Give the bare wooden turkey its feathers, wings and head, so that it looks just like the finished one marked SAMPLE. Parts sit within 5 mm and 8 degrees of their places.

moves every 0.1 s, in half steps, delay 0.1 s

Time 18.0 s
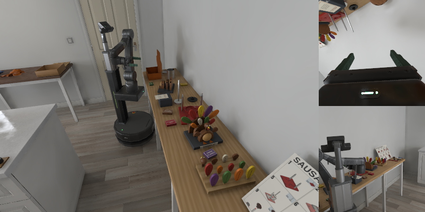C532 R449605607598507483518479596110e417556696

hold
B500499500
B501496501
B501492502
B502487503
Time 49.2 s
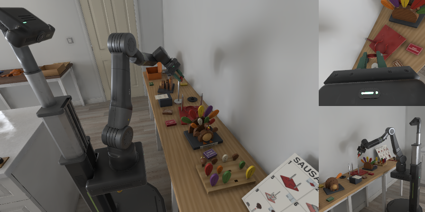C532 R532613514563578501443547432027e455537439

R457538621510484491500
R457544621510484491500
R457548621509482493500
R459550617509482493500
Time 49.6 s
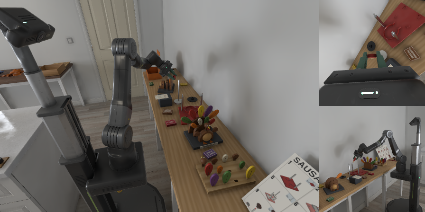C532 R523622540567573514455555429027e453546455

R461554616510482491500
R461556616512482491500
R461558616512482491500
R463558616510484491500
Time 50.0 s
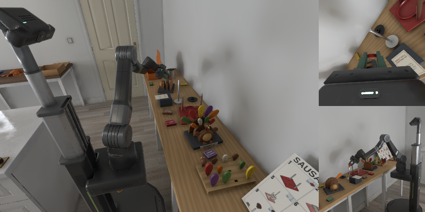C532 R515632563569568525466561428027e452556467

R469560616510484491500
R480562616509482493500
R494558606509484493500
R506554591509486493500
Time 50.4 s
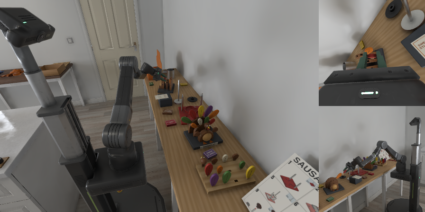C532 R508644589569562538479567429027e450575483

R515544567506490494500
R520532545503494497500
R514516522
R505506504
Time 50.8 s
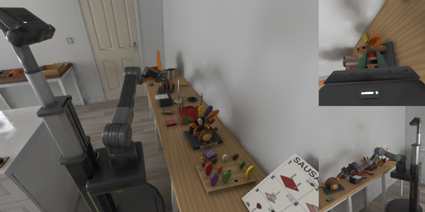C532 R511654605568558545486570430027e452595493

hold
hold
hold
hold
hold
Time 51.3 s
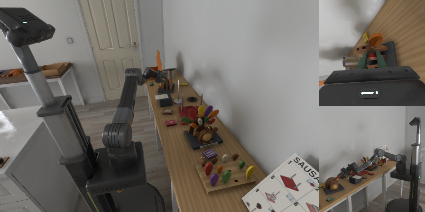C532 R511655605568558545487570430027e452595493

R501498496
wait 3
R500500500
R499502502
R501504504498500499500
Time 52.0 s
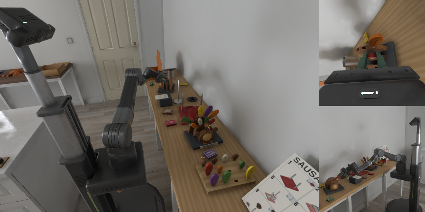C532 R511655605568558545487570430027e452596493

R500506506
R500508506
R501506504
R501504504
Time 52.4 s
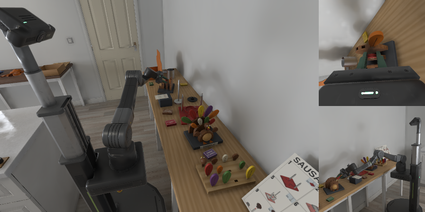C532 R512657607568558545487570430027e452600495

R502506505
R500506506
R501506504
R501506504
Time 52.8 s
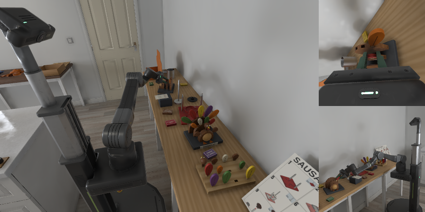C532 R512658609568558545487570430027e452604496

R502506505
R502506505
R501502503
R498500499
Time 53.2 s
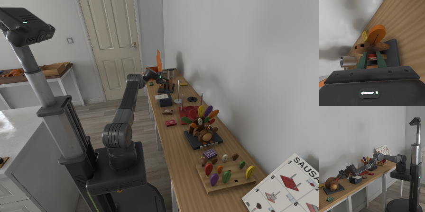C532 R512660610568558545487570430027e452608497

hold
hold
R499498497500500500500
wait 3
R499498497500500500512
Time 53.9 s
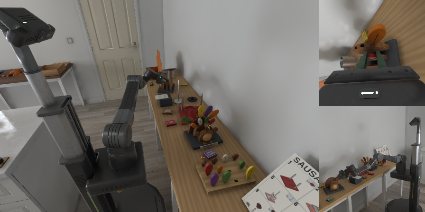C532 R512660610569558544487570429027e452608497

hold
hold
hold
hold
hold
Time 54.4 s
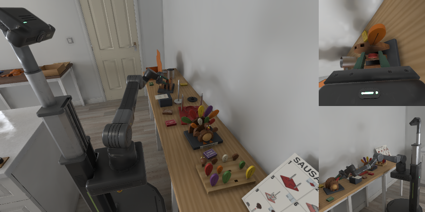C532 R512660611569558544487570429039e452608497

R498496495
R482484485502498501500
R465468473501500503500
R461460448497504501500
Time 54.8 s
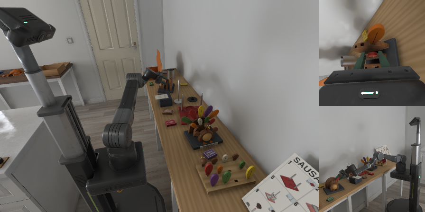C532 R509656608568558545487570430039e450600495

R467466425495508502500
R481468398492512506500
R494472379489516507500
R502478369487518506500
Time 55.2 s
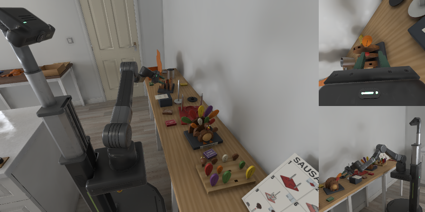C532 R504650587569562536479566428039e448576484

R507482367487518506500
R510484365487518506500
R510484364487518506500
R510484364487518506500
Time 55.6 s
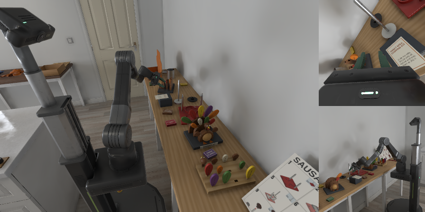C532 R505646559570568522467558426039e448558470

R512484364487520506500
R512486364487520506500
R512486364487518506500
R514486365487520506500
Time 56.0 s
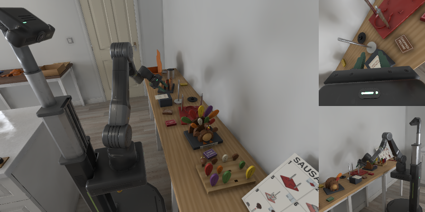C532 R507643529569572507455550426039e448546455

R516488364487520506500
R516488366487520506500
R518488366487520506500
R520490365487520506500
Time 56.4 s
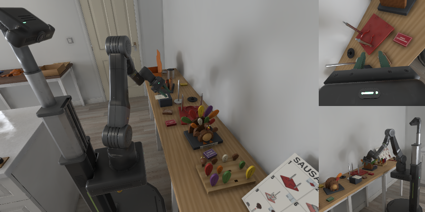C532 R511641500566575491443542429039e449537441

R522492366486520504500
R522492366486520504500
R524492366487520506500
R528494366487522506500
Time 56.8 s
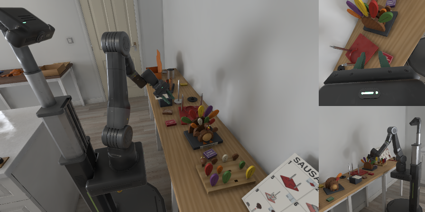C532 R515639471561575475432533435039e450532427

R530498368485522505500
R532500369485520505500
R533500370486520504500
R535504370486520504500
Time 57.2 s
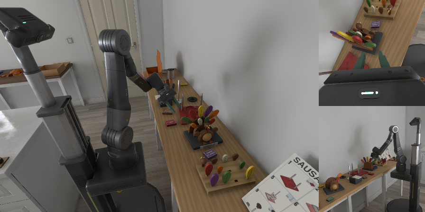C532 R522639443553574459421524443039e453529417

R539506372485520505500
R541510372483522505500
R544514376483522505500
R547518379484522503500
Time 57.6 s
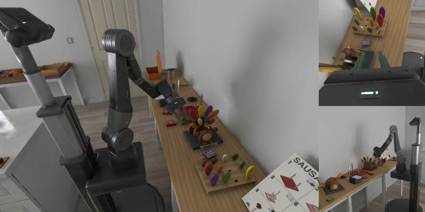C532 R529641418544571445414516452039e457529414

R551522380484520503500
R556530384485520505500
R561536392485520505500
R568542405484520503500
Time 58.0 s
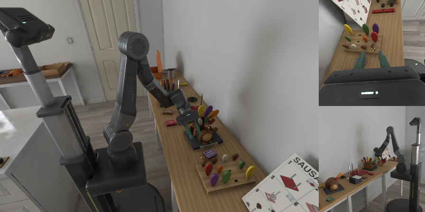C532 R540647393531566432407508465039e471532414

R571548419484520503500
R570552436486518504500
R566552451488516504500
R554544468490512503500
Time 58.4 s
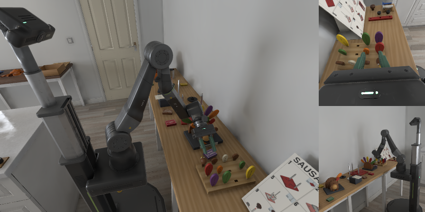C532 R555657377519560422402502478039e495543414

R541532481494506500500
R520516490496502499500
hold
R500500500500500500500
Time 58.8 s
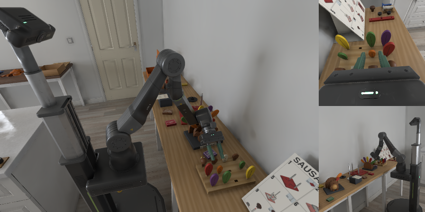C532 R562663373514556419401500483039e508552414

hold
R501504498
R502522484
R505540468
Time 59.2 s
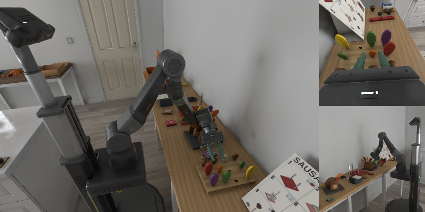C532 R563665372514556419401500483039e510554413

R505544462
R502538469
R500522483
hold
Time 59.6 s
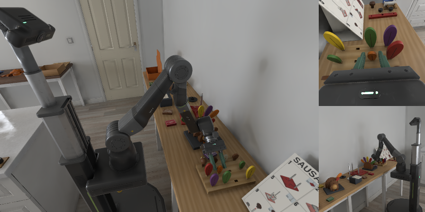C532 R564673366514556419401500483039e515558410

R498498499
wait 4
R497498501
hold
hold
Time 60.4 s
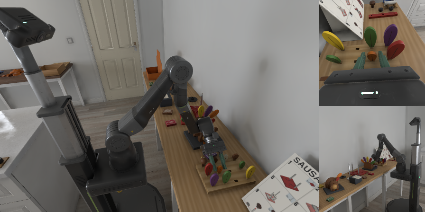C532 R564673366514556419401500483039e516559410

hold
R498500499500500500461
hold
hold
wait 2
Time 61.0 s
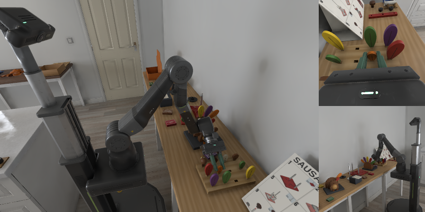C532 R564673366514556419401500483027e516559410

hold
R498486499
R498464499
R494440506498498499500
R484424516497494501500
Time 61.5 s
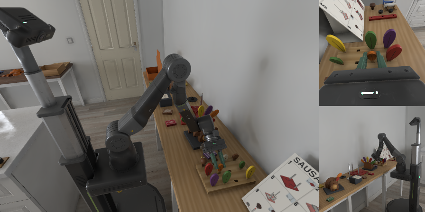C532 R564666366515556419402500482027e511554409

R470420532497488503500
R453426549497484503500
R439436565494480504500
R428446576494480504500
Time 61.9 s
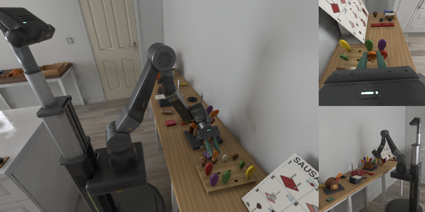C532 R554650377524554419405497470027e493542413

R426454584496480505500
R426460590496478505500
R430468596494478504500
R434476602496478505500
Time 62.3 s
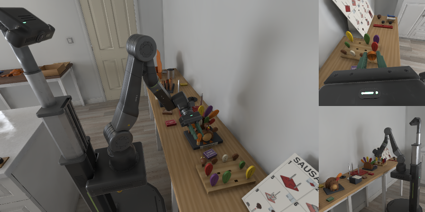C532 R538641396536552422411493455027e474535419

R441480606496478505500
R444486610496478505500
R449490614496478505500
R455494616496478505500
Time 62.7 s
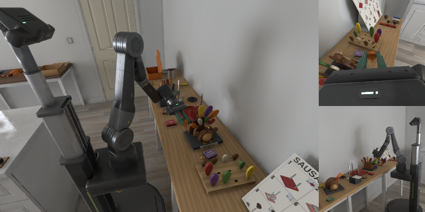C532 R526638421547551428421488440027e462533426

R458498619496478505500
R462502620496478505500
R464504621495478507500
R465506621496478505500
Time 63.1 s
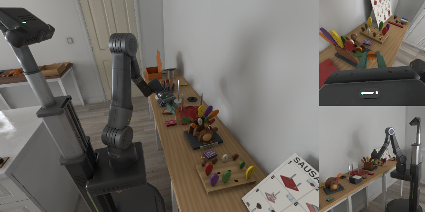C532 R517638447557551435433483428027e456536437

R465508621496476505500
R467510622496476505500
R471514623496476505500
R473516624496476505500
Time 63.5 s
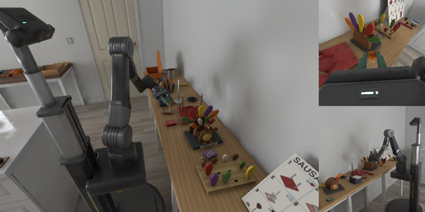C532 R510640474566551444447478418027e450542449

R473516624496476505500
R473514624496476505500
R473514624496476505500
R471514623496474505500
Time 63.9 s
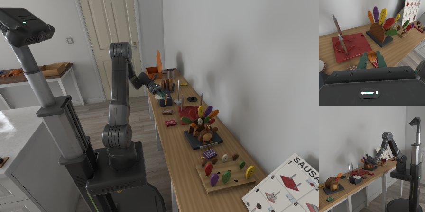C532 R504643501573552455463473411027e445551462

R473512618496476505500
R475510608496478505500
R479508590499482504500
R485504565499486502500
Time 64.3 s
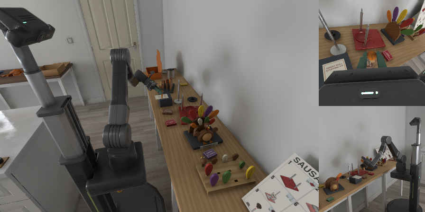C532 R498645525577553465478470407027e441560472

R492502540499490502500
hold
R499500502
R501500498
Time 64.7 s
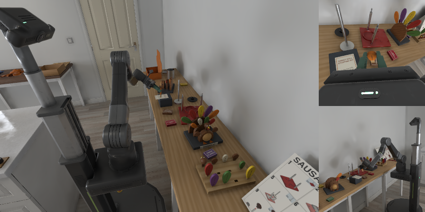C532 R497645530578553468483469406027e440562474

hold
hold
hold
R503500497
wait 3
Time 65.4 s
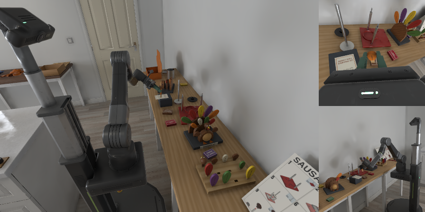C532 R497645530578553468483469406027e441562474

B500502500
B501508500
B503517500
B505526500
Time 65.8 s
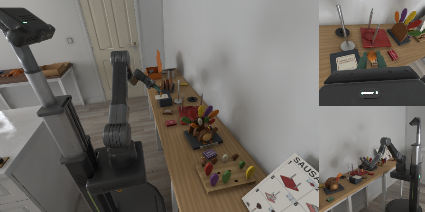C532 R497645533578554468483469406027e441563478

B507534500
B508541500
B508548500
B509554500
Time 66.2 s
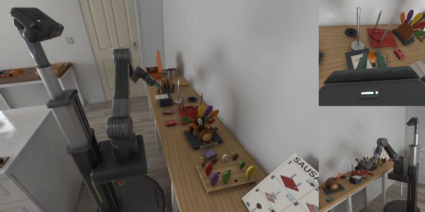C532 R498645551578554468483469406027e441563496

B511559500
B512563500
B512566500
B512567500
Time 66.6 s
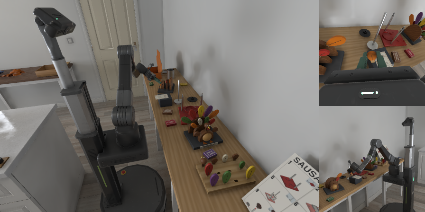C532 R498645579578553468483469406027e441563523

B512567500
B512566500
B511564500
B511561500
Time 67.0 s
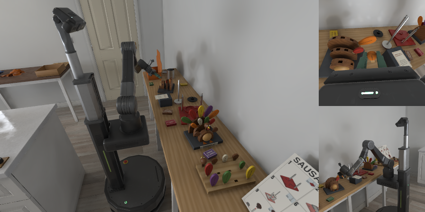C532 R498645609578554468483469406027e441562553

B510556500
B509551500
B508545500
B507538500
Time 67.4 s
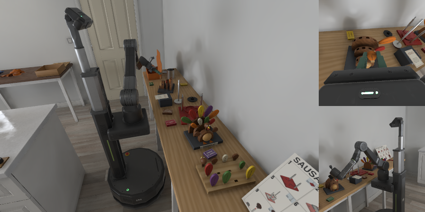C532 R498645632578553468483469406027e441562576

B505529500
B504521500
B502512500
hold
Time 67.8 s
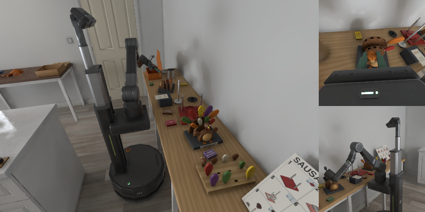C532 R498645642578554468483469406027e441562586

hold
hold
hold
R521502507489500502500
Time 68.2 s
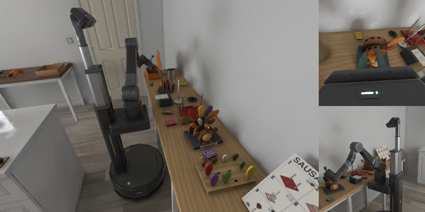C532 R497645642578554468483469406027e441562586

R542504513477500505500
R560512517466500507500
R568518518459500509500
R562526509459500507500
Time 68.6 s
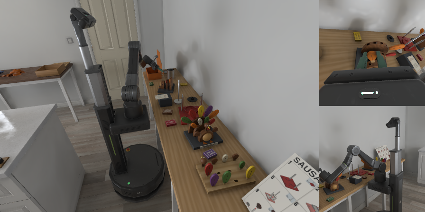C532 R507647645576550458485450415027e446570592

R551530501464500504500
R537524496473500503500
R527518495484500503500
R515508495493498502500
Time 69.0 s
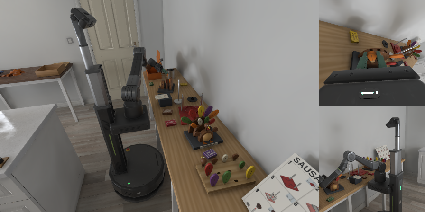C532 R518654646573541446487430430027e454585601

R503502497498498499500
hold
hold
hold
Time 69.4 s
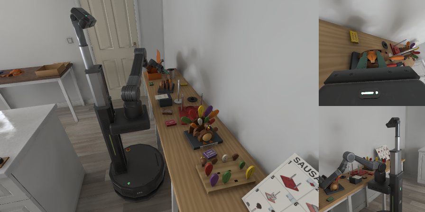C532 R519654646574540446487429430027e454586601

R501498498
R499500496
R498502493
R497504490
R498504489
R498506489
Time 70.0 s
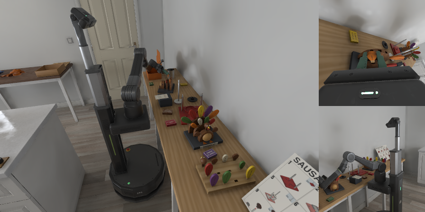C532 R519655645574540446487430430027e454585600

R497506490
R497506490
R498506489
R500508489
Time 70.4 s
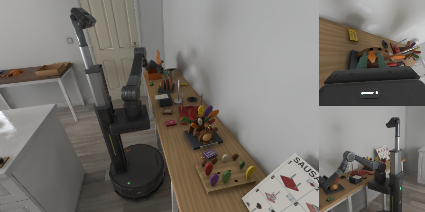C532 R518657643574540446487430430027e454584600

R499506491
R497506490
R497506490
R499506491
